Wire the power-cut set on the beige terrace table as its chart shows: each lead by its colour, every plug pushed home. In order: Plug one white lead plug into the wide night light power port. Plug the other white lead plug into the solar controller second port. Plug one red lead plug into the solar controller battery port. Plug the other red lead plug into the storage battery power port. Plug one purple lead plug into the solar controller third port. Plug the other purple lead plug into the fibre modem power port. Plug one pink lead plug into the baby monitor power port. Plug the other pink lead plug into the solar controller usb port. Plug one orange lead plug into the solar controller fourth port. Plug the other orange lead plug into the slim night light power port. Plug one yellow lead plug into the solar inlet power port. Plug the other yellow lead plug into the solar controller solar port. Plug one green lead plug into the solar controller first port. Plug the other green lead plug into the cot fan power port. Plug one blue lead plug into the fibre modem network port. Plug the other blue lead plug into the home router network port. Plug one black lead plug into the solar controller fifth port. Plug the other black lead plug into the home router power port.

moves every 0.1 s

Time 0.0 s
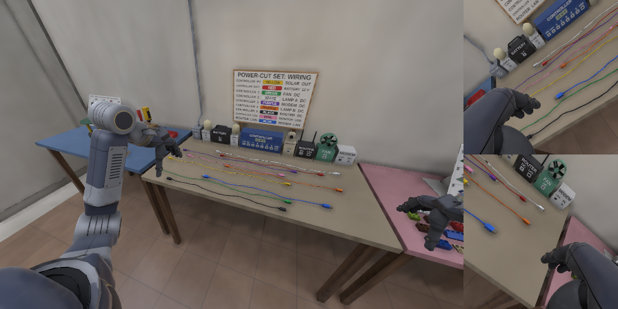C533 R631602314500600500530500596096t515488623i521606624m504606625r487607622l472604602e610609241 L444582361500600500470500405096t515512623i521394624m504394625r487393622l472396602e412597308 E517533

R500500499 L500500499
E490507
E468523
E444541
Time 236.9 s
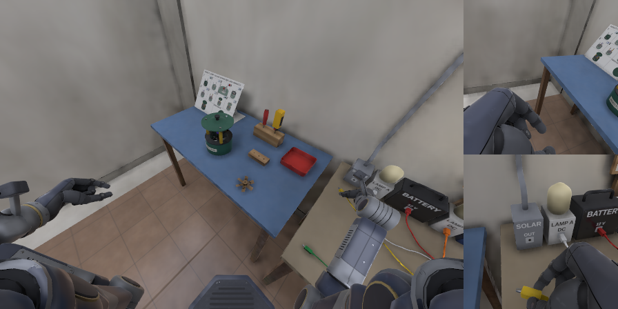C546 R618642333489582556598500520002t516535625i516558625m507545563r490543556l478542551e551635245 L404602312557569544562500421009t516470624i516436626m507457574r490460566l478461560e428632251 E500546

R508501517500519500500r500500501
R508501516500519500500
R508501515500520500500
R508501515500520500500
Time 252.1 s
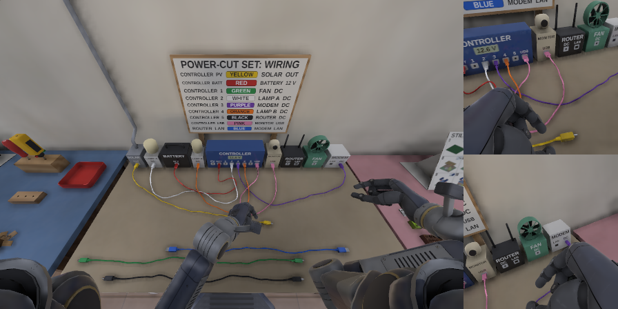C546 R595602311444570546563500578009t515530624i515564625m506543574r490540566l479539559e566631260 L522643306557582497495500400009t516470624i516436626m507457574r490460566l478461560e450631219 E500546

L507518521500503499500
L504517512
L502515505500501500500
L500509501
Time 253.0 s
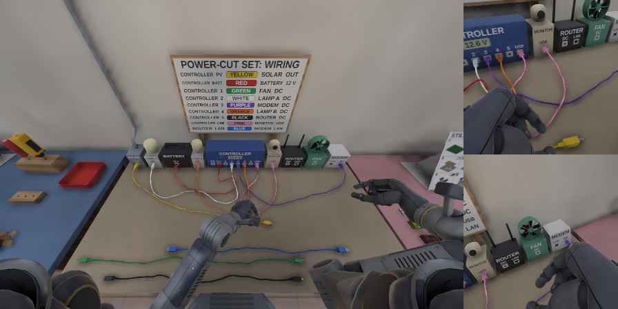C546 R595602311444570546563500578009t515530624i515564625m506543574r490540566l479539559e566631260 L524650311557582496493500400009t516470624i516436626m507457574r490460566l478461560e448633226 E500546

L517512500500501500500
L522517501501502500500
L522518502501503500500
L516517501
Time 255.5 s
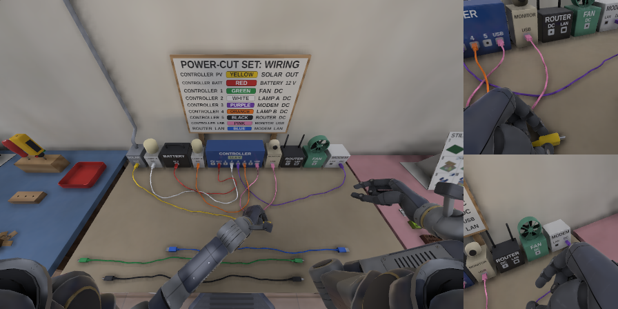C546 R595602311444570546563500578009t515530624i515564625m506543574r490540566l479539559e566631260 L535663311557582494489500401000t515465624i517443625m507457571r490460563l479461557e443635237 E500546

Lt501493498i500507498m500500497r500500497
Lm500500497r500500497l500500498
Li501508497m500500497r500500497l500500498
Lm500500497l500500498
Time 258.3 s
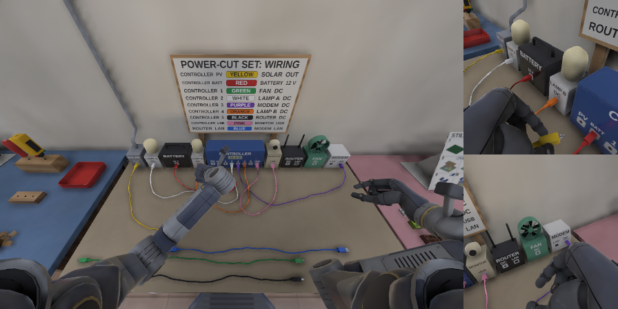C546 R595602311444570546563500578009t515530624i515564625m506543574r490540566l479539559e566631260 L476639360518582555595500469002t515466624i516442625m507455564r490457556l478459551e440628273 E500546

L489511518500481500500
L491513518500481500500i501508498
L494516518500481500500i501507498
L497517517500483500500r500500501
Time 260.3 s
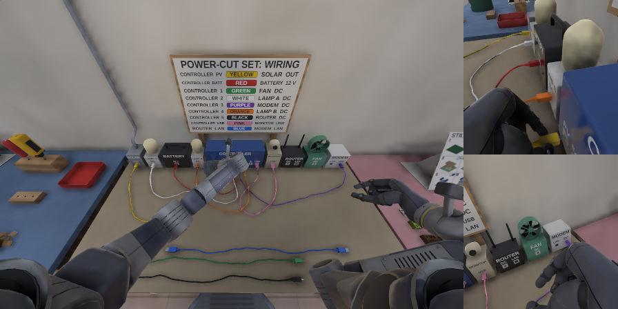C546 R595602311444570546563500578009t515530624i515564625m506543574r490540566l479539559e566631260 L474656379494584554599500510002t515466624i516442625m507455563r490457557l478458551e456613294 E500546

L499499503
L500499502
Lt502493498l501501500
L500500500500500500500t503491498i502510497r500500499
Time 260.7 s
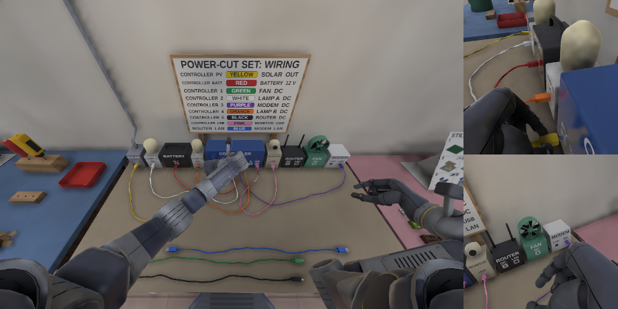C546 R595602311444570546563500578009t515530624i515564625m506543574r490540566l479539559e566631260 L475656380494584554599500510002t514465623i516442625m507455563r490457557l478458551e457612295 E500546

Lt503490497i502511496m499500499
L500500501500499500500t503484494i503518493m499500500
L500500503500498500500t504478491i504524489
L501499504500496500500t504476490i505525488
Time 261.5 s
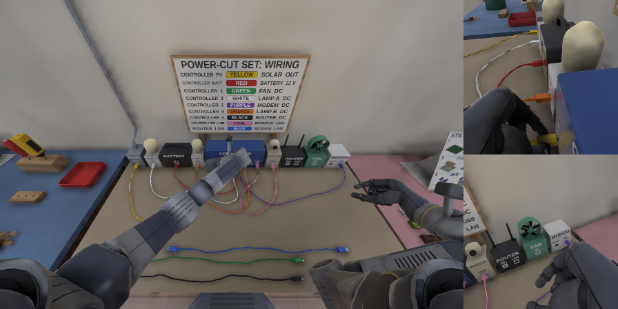C545 R595602311444569546563499578009t515530624i515564625m506543574r490540566l479539559e566631260 L475656382489584552598501520000t512463623i516442625m506455563r490457556l478458551e462607299 E500546

L502500507501496500500t508478491
L502499506500498500500
hold
hold
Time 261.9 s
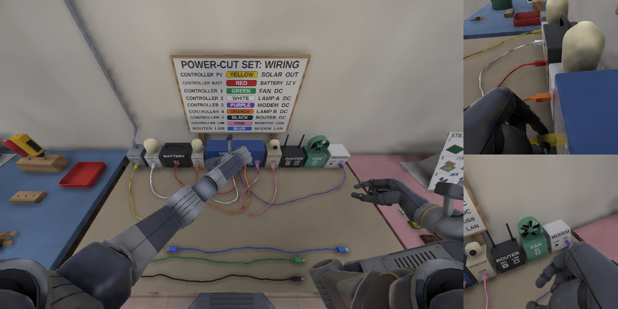C545 R595602311444569546563499578009t515530624i515564625m506543574r490540566l479539559e566631260 L475656383486585551597501524000t512463622i516442626m506454562r490457556l478458551e466603301 E500546

hold
L500500502501504500500
L499500499501508500500t510479492
L498500497501510499500
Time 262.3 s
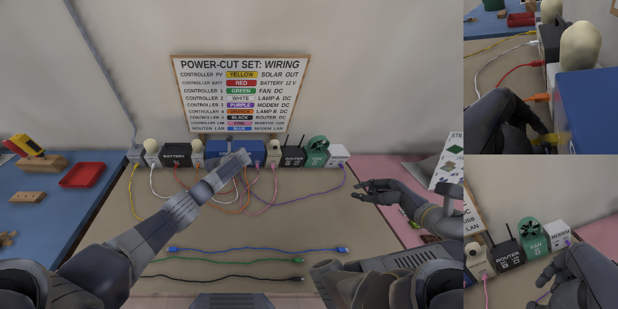C546 R595602311444570546563500578009t515530624i515564625m506543574r490540566l479539559e566631260 L475656382490585552598501517000t514463623i516442626m506454562r490457556l478458551e463607299 E500546

L498499496501509499500
L499499497501506500500
Lt506476490i504525488
L500499498
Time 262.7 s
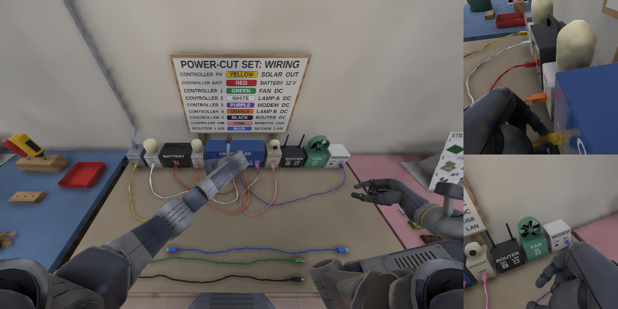C546 R595602311444570546563500578009t515530624i515564625m506543574r490540566l479539559e566631260 L475656381494584554599501510001t516465624i517443625m506454562r490457556l478458551e458611295 E500546

Lt505478491i504522490
R498500499 Lt504482494i503518493
R489503501 L499499498t501494498i501506498
R478507503 L499497497t500501500i501499500
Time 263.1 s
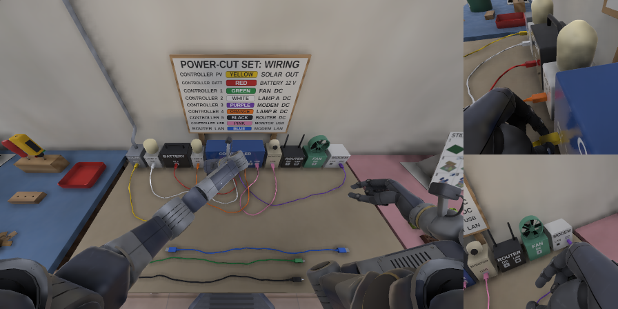C546 R592603312444570546563500578009t515530624i515564625m506543574r490540566l479539559e564632258 L475656381494584554599501510002t516465624i517442626m506454562r490457556l478458551e457612295 E500546

R467510505499499499500 L497489493t500502500i499498500
R459512507 L495480488t500503500i500497500
R455514508500499499500 L489472482t500503500i500496500
R454514508500499499500 L483468477500501500500i499496500m500501505r500502503l501502502
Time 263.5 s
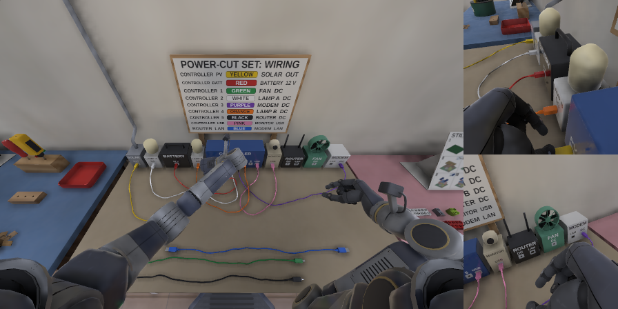C546 R574609315445571544562500579009t515530624i515564625m506543574r490540566l479539559e552635245 L471646375494584554600500510007t516469624i517438626m506455562r490457556l478458551e453615293 E500546

R454514508499499498500 L479468473501504500500t499502500m500502507r500501503l500501503e472515484
R454514508 L475469472502507500500m500503506r500502507l501502506
R454514508499499499500 L472471471502510500500m500501505r500500504l500501503
R454513508499499499500 L471473470502511501500m500499504r500500504
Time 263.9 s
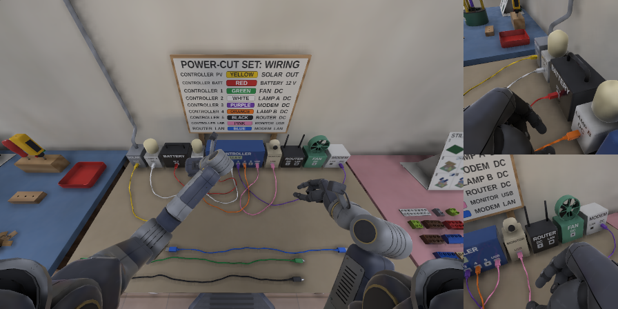C546 R554615320446573541561500580009t515530624i515564625m506543574r490540566l479539559e545633226 L461633363502583556600500498008t515470624i516436626m506457570r490459562l478460556e441622284 E500546

R454513509499499498500 L471474469503511501500m500499504r500500502l501501503
R454514509 L470475470503511500500r500500502l501501503
R454514508499499499500 L468476470503512500500m500500502r500500502
R454514508499499498500 L468478470503513500500r500501501l500500502
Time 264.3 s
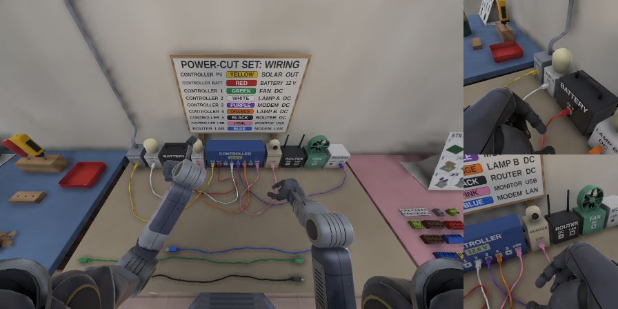C546 R534621324446575539559500581009t515530624i515564625m506543574r490540566l479539559e550631219 L448622350512580558598500480008t515470624i516436626m506457573r490459565l479461559e434629267 E500546

R455514509499499498500 L467478470503513499500m500500501r500501501
R455514509499498498500 L467479471503513499500r500501501
R455514509 L466480470503514499500
R455514509499499498500 L466480470503514499500
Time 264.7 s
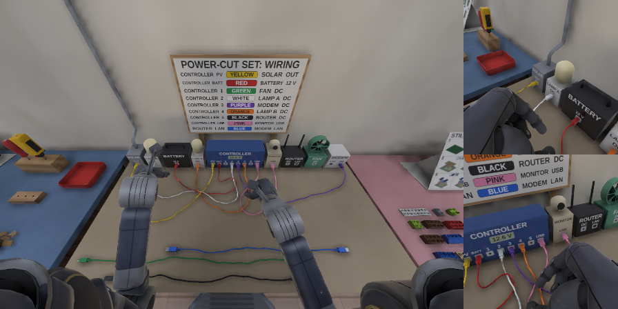C546 R514628328448577537557500582009t515530624i515564625m506543574r490540566l479539559e554633227 L433613337526577558592499460008t515470624i516436626m506457574r490460566l479461560e437634249 E500546

R455514509499499498500 L466481470503514499500
R455515509499498498500 L465482471503515499500
R455516509498498498500 L465483471503516499500
R455516509 L466484471503516498500
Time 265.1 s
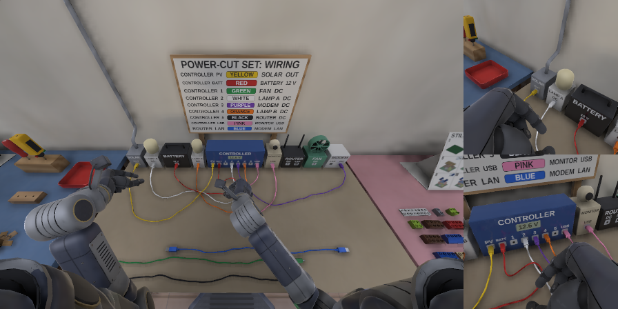C546 R494635332450579534556499583009t515530624i515564625m506543574r490540566l479539559e554635243 L418605325540574554580500441008t515470624i516436626m506457574r490460566l479461560e439634244 E500546

R457515509499499499500 L468486472503516498500e473496503
R461515507498498498500 L471489475503516498500
R468514506498498498500 L477492480502513498500
R475513505 L483495485501510498500
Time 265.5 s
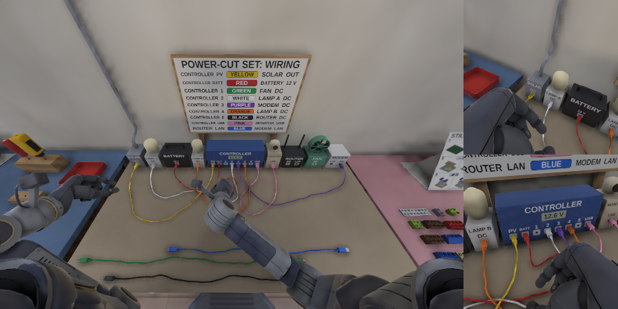C546 R478641335451581531554500584009t515530624i515564625m506543574r490540566l479539559e550633258 L407601315553571547566500425008t515470624i516436626m506457574r490460566l479461560e428632245 E500546

R483512503500499499500 L489500490501507498500
R489510501 L493502493501505499500
R495506500500499500500 L497502495
hold
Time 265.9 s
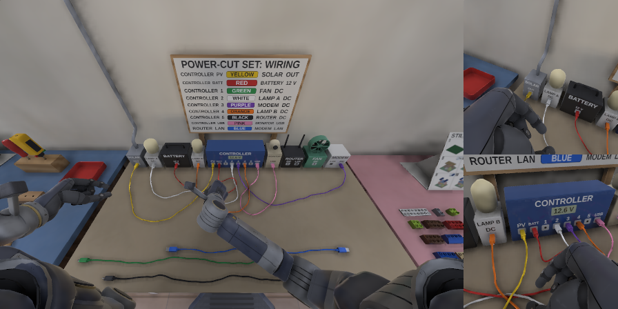C546 R474645336452582531553500585009t515530624i515564625m506543574r490540566l479539559e548632261 L404602312556570544562500421008t515470624i516436626m506457574r490460566l479461560e426632245 E500546

R501500499
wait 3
L501500500
R501499500
hold
hold
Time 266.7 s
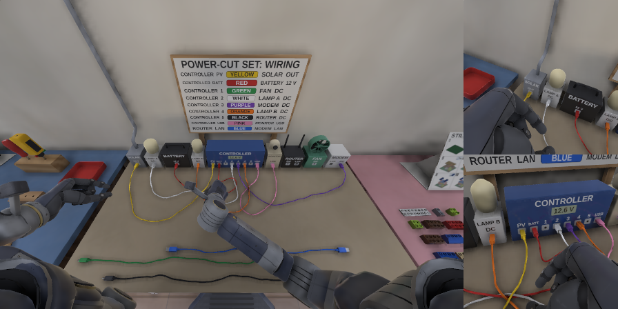C546 R474645336451582531553500585009t515530624i515564625m506543574r490540566l479539559e548632261 L404602312556570544562500421008t515470624i516436626m506457574r490460566l479461560e426632245 E500546

hold
B499502503
B496509514
B492518528
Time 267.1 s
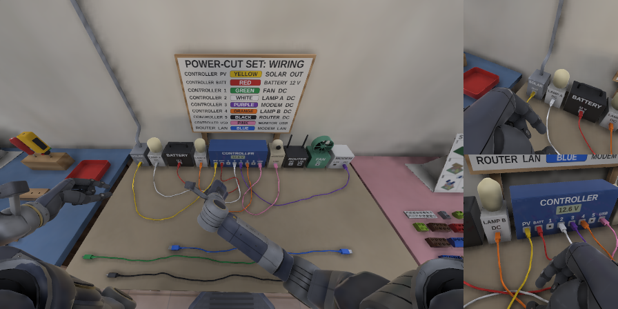C546 R473645336451582531553500585009t515530624i515564625m506543574r490540566l479539559e548632260 L404601312556570544562500421008t515470624i516436626m506457574r490460566l479461560e425632246 E500546

B488527542
B484535554
L498500498 B480540563
B478544569
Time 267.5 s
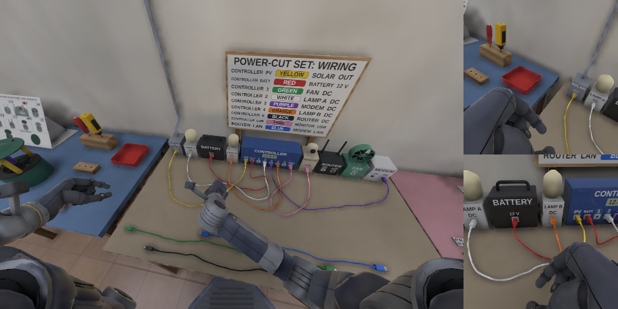C546 R474645336451582531553500585009t515530624i515564625m506543574r490540566l479539559e552632260 L404602312556570544562500421008t515470624i516436626m506457574r490460566l479461560e429632248 E500546

B478545572
B478545571
B479543568
B481539561
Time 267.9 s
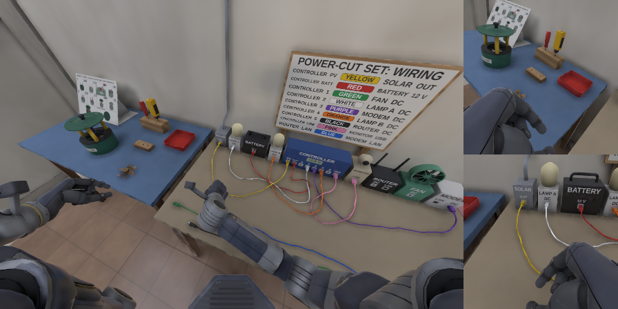C546 R474645336452582531553500585009t515530624i515564625m506543574r490540566l479539559e552632261 L405602312556570544562500421008t515470624i516436626m506457574r490460566l479461560e429632248 E500546

B484532552
B488525540
B493517526
B497507511
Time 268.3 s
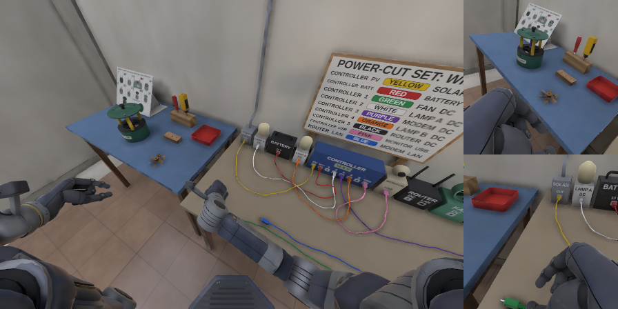C545 R474645337452582531553499585009t515530624i515564625m506543574r490540566l479539559e549632262 L405602313557570544562500421008t515470624i516436626m506457574r490460566l479461560e427632246 E500546

hold
hold
hold
hold
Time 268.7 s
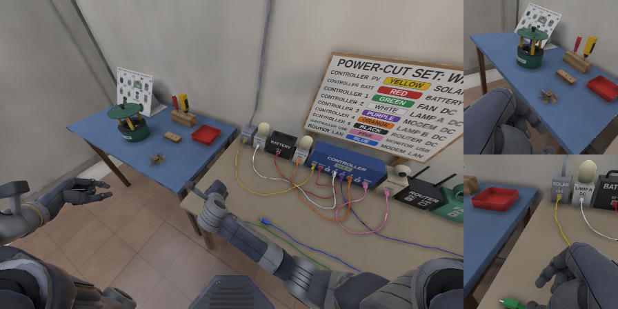C546 R474645336451582531553500585009t515530624i515564625m506543574r490540566l479539559e548632261 L404602312556570544562500421008t515470624i516436626m506457574r490460566l479461560e425632245 E500546

hold
hold
hold
hold
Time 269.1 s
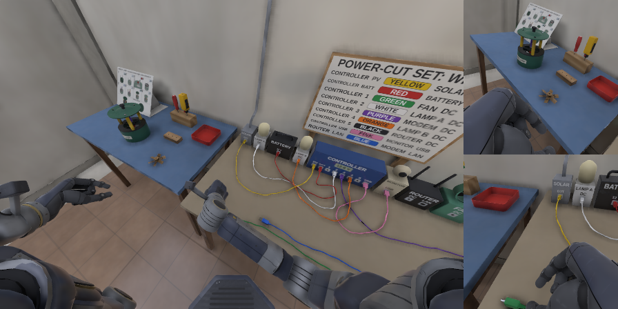C546 R474645336451582531553500585009t515530624i515564625m506543574r490540566l479539559e548632261 L404602312556570544562500421008t515470624i516436626m506457574r490460566l479461560e426632245 E500546

hold
R496506503
R492514506
R488520509
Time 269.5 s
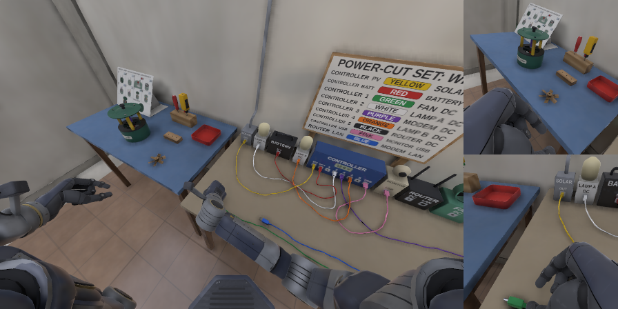C546 R471649338452582531553500585009t515530624i515564625m506543574r490540566l479539559e547632262 L404602312556570544562500421008t515470624i516436626m506457574r490460566l479461560e426632245 E500546

R486522511
R487522509
R491520507
R494517504
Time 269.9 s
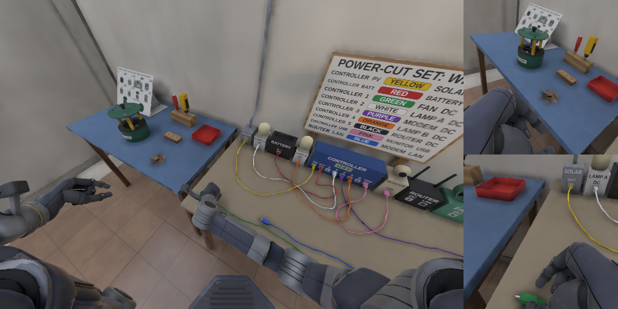C546 R466659342452582531553500585009t515530624i515564625m506543574r490540566l479539559e545631266 L404602312556570544562500421008t515470624i516436626m506457574r490460566l479461560e426632245 E500546

R497514502
R499511501
R500508500
R500504499
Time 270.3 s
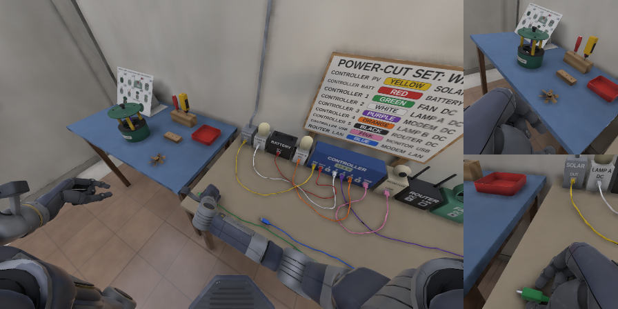C546 R466663343451582531553500585009t515530624i515564625m506543574r490540566l479539559e544630266 L404602312556570544562500421008t515470624i516436626m506457574r490460566l479461560e426632245 E500546

hold
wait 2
Rt499504500i500497500
hold
Rt499505500i500496500
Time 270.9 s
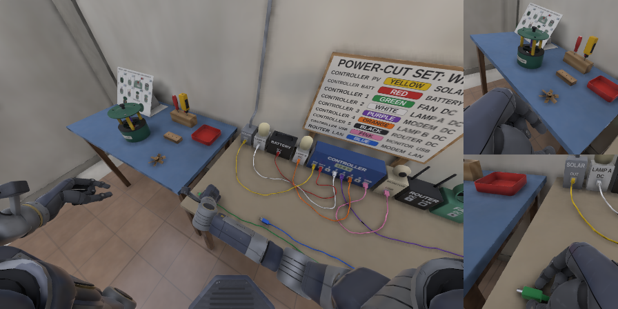C546 R465663343451582531553500585006t516532624i516563625m506543574r490540566l479539559e544630266 L404602312556570544562500421008t515470624i516436626m506457574r490460566l479461560e426632245 E500546

Rt499505500i500496500
Rt499505500i500496500
Rt499503500i500498500
Rt500507497i501494498m500500499r500500499
